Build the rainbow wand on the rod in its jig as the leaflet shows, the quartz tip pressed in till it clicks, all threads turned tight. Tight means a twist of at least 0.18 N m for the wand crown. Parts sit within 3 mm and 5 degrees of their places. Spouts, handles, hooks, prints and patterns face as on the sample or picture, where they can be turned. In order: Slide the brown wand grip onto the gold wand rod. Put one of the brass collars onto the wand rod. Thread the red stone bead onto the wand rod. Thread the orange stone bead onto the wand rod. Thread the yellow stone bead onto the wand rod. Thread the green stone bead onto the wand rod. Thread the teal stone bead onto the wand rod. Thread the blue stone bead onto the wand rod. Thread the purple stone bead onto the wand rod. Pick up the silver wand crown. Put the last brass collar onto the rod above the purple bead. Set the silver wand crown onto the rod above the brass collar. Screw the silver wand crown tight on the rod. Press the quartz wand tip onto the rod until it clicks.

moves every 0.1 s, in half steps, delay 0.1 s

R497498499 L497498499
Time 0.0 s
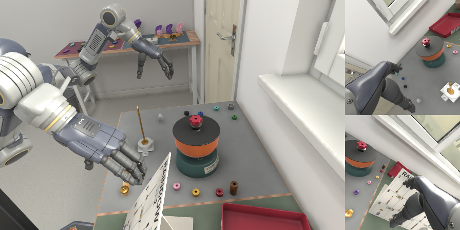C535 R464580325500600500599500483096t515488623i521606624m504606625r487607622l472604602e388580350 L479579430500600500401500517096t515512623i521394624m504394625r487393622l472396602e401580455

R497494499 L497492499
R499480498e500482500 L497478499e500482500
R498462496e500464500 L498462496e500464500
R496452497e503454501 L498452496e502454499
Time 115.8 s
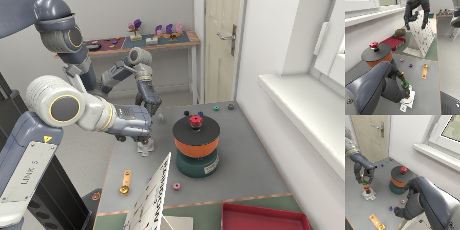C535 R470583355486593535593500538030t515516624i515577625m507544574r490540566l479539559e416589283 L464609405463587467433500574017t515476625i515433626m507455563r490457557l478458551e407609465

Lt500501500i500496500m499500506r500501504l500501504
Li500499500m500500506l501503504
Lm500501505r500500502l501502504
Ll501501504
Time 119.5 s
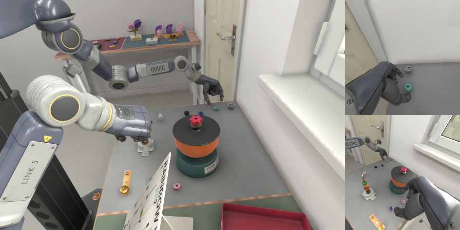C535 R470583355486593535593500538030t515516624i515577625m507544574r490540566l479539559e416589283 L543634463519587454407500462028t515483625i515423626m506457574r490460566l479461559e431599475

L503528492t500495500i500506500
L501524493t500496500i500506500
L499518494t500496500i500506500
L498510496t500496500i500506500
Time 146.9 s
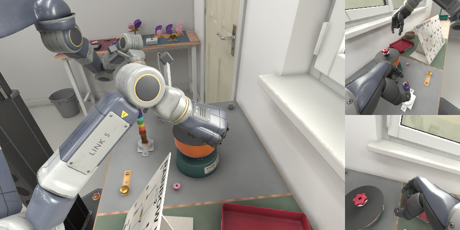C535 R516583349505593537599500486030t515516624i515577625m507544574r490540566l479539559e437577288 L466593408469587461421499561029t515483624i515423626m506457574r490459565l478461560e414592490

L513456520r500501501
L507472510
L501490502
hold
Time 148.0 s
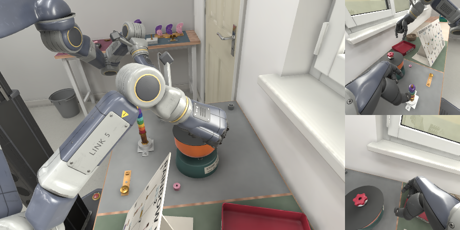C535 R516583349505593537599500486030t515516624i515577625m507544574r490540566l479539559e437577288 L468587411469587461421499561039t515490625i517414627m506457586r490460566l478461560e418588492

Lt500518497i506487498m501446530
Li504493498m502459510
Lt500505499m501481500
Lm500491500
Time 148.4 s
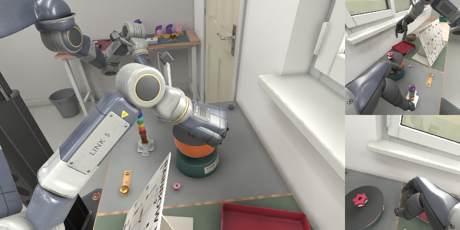C535 R516583349505593537599500486030t515516624i515577625m507544574r490540566l479539559e437577288 L468587411469587461421499561096t515511623i523396625m506400626r490460566l478461560e418588492

Li500499500
hold
hold
L520508512502488499500t500496501i500507501m500504500
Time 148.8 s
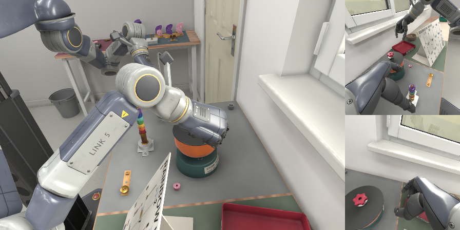C535 R516583349505593537599500486030t515516624i515577625m507544574r490540566l479539559e437577288 L468587411469587461421499561096t515512623i524394624m506394625r490460566l478461560e418588492

L541520526503476501500t500489501i500512501m500512500e490500503
L553526533505468502500t500488501i500513501
L559528535507466501500t500487500i500512500m500512500
L561528536506466499500t500488500i500512500m500512500
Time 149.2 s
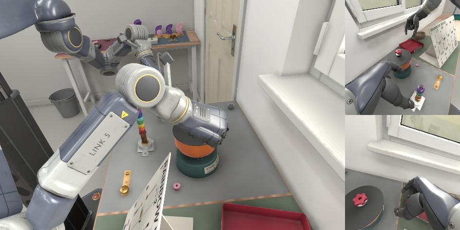C535 R516583349505593537599500486030t515516624i515577625m507544574r490540566l479539559e437577288 L478591416476588459411497546080t515501624i524407626m506405625r490460566l478461560e417588492

L564530536506464499500t500487500i500511500m500512500
L564530536507464501500t500488500i500510500m500512500
L561530536507464501500t500495500i500505500m500505500
L561528536506464499500t500497500i500504500m500505500e512500496
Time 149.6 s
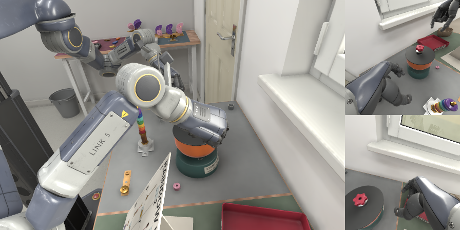C535 R516583349505593537599500486030t515516624i515577625m507544574r490540566l479539559e437577288 L492598424486590458402494520052t515487624i524420626m506419625r490460566l478461560e418590491

L561528536506464499500t500501500i500501500m500501500e516498496
L562528537506464499500t500494499i500504499m500504499r500500499l500500499e521500493
L563530535507464501500t500499500i500501500m500501500r499500500l501500500e527502491
L563530535507464501500t500493499i500504499m500504499r500500499l501500499e530500489
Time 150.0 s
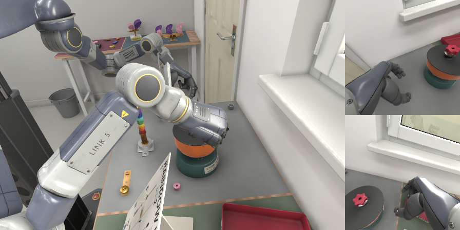C535 R516583349505593537599500486030t515516624i515577625m507544574r490540566l479539559e437577288 L507605433497591460400494493046t515484624i523424625m506422625r490460566l478461559e422589490

L563528535506464499500t500501500i500499500m501500500r500500501l500500501e532500488
L563528535506464499500
L563528535507464501500m500499501
L563528535507464501500
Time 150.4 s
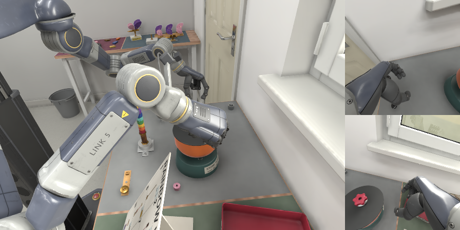C535 R516583349505593537599500486030t515516624i515577625m507544574r490540566l479539559e437577288 L522612441507593465406494466045t515483624i524424625m507423625r490460566l478461560e430589487

L563528535506464499500
L563528535506464499500e547488482
L563528535507464501500e552482479
L563528535507464501500e554482474
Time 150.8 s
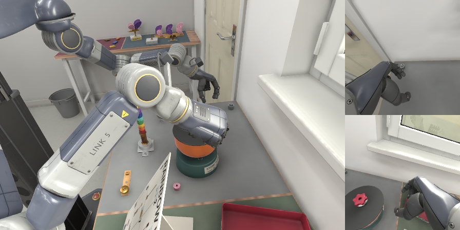C535 R516583349505593537599500486030t515516624i515577625m507544574r490540566l479539559e437577288 L537619449515595472419495442046t515484624i524423625m506423626r490460567l478461560e440587482

L563528535506464499500e556482469
L562528533506464499500e558478465
L560526532507466501500
L553524529507468501500
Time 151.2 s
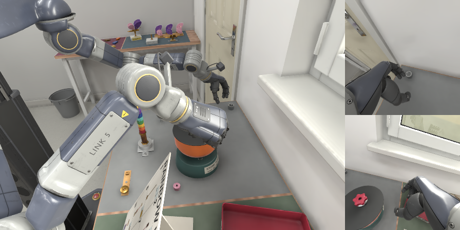C535 R516583349505593537599500486030t515516624i515577625m507544574r490540566l479539559e437577288 L551626457520596481438498422046t515484624i524423625m506423626r490460567l478461560e453582475

L544520524504474500500
L525510514502486499500
hold
hold
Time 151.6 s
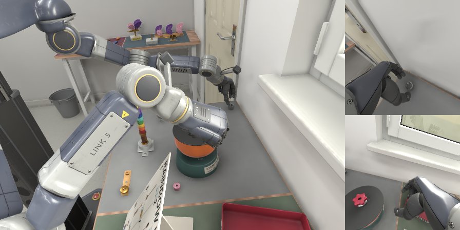C535 R516583349505593537599500486030t515516624i515577625m507544574r490540566l479539559e437577288 L560630461522597487450500413046t515484624i524423625m506423626r490460567l478461560e459579470

hold
L501514497502498499500t500496500i500503500m500504499
L502532495i500501500m500503499r500500499l501500499
L502534495i500502501m500503500
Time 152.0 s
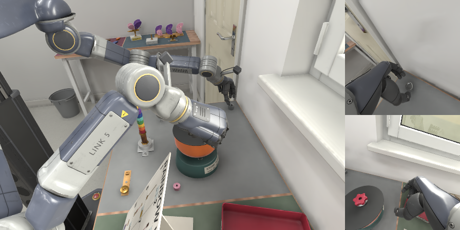C535 R516583349505593537599500486030t515516624i515577625m507544574r490540566l479539559e437577288 L560632461523597488451500413043t515483624i523425625m506425625r490460567l478461560e459580468

L501528497t500496500i500501500m500502500
L501524497t500491499i500505499m500505499r500500498l500499498
L499520498t500499500i500502500m500501500r499500500l500499500
Lt500502500m500499500r500500501l500500501
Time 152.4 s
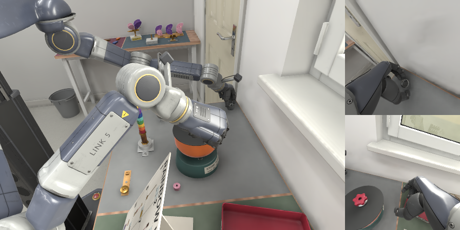C535 R516583349505593537599500486030t515516624i515577625m507544574r490540566l479539559e437577288 L561638460523597488451500413033t515476624i523428625m506429625r490460565l479461558e460581466

hold
Li500499500
L498498501
hold
Lt500497500i500505500m500504500
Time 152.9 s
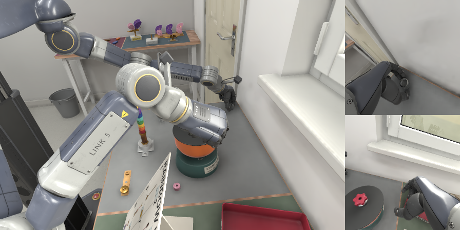C535 R516583349505593537599500486030t515516624i515577625m507544574r490540566l479539559e437577288 L561639461523597488451500413038t515480624i524427625m506427625r490460566l479461560e460581465

Lt500489500i500512500m500511500
L497498499m500511500
Lt500491500i500506500m500505500
Lt500501500
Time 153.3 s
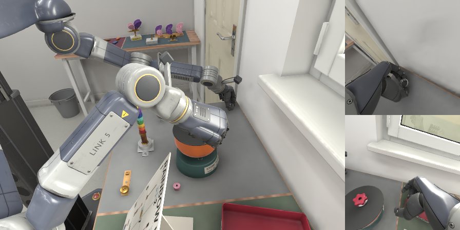C535 R516583349505593537599500486030t515516624i515577625m507544574r490540566l479539559e437577288 L561639461523597488451501413022t515472624i524435626m506436625r490460566l479461560e460581465

Lt501495499i499504499m500501499r500500499l500500499
Lt501490497i499508498m500505498r500500497l500500497
Lt502485496i499509497m500506497l501500497
Lr500500497
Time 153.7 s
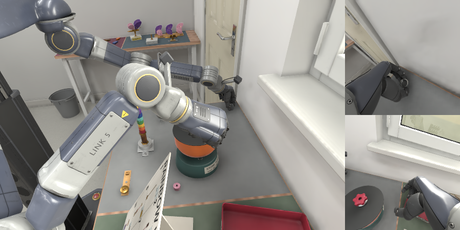C535 R516583349505593537599500486030t515516624i515577625m507544574r490540566l479539559e437577288 L561639460523597488451500413020t515472624i524436626m506437624r490460564l479461557e460581465

Lt502485496i498510497m500507498r500500497l501499497
hold
Lr500500497
Lm500505498r500500497l500500498
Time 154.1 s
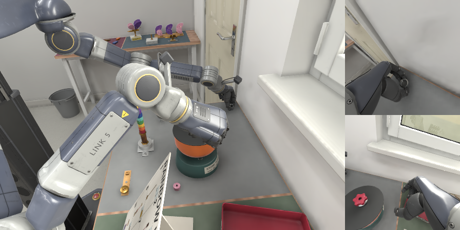C535 R516583349505593537599500486030t515516624i515577625m507544574r490540566l479539559e437577288 L561639460523597488451500413019t515472624i524437626m506438625r491460561l479460555e460581465

R498496501 L497494499
R498476501 L495472496500502500500r500499497l500500498
R497452499 L493448490500506500500e499488519
R496432500 L480440474500518500500e487494532
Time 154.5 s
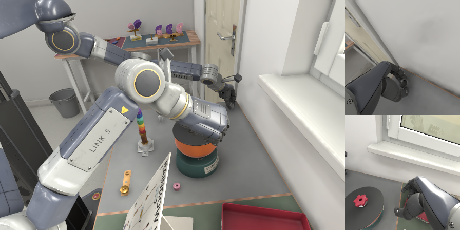C535 R516578349505593537599500486030t515516624i515577625m507544574r490540566l479539559e439574288 L560634459522597487449500414019t515472624i524437626m506438625r491459558l479460553e459580468

R496424500 L466442457500530500500r499499499l500499499
R498432501 L460444449500534500500
R498450501e518462500 L461446446500536500500
R497474499 L461448446500536500500r500499499l500499499
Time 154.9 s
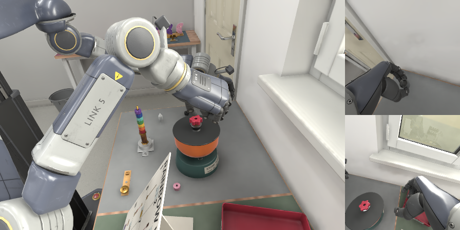C535 R516564349505593537599500486030t515516624i515577625m507544574r490540566l479539559e444565288 L553622449519597483430501429019t515472624i524437626m506438624r490459557l479459552e453582475

L461446446500536500500
L462446448500536500500
L463446447500536500500e497486520
L463446447498536501500
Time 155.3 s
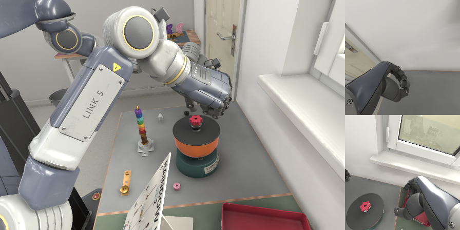C535 R516563349505593537599500486030t515516624i515577625m507544574r490540566l479539559e444564288 L544610437514597478413502450019t515472624i524437626m506438624r490458556l478458551e450581479

L461448446498536501500
L462448448500536500500
L461446446500536500500
L461446446498534501500e514476506
